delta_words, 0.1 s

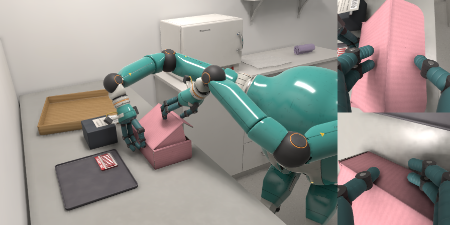R -135 547 937, 34 85 -41, -54 53 65, 41, tips 0 -30 146, 12 28 146, -12 28 147. L -5 461 991, -53 71 46, 84 34 43, 58, tips 0 39 145, 12 -36 147, -12 -36 146. Base. Camera 598, -2 42 91, 100 5 0

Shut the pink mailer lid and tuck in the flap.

R right 0 open 1t500500500i500500500m500501500 L left 7 down 10 near 4 tipnear 2 tipleft 4 close 1t500499501i500501500m500500500 B500500500
